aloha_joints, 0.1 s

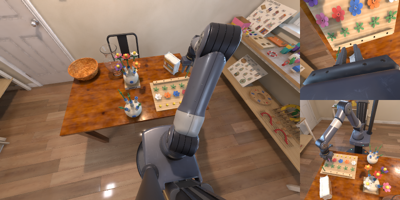R joints 23 45 68 3 66 -28, 560 -203 184, 4 4 -100, -5 100 4, 24. Torso joints 476. Base. Head -8 60. Camera 8 144 745, 50 -7 -86, -13 -99 0
[0.408, 0.790, 1.187, 0.057, 1.146, -0.483, 0.22, 0.476, 0.000, 0.000, 0.000, -0.132, 1.042]

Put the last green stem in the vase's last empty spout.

[0.437, 0.919, 0.977, 0.023, 1.237, -0.496, 0.22, 0.476, 0.000, 0.000, 0.000, -0.133, 1.041]
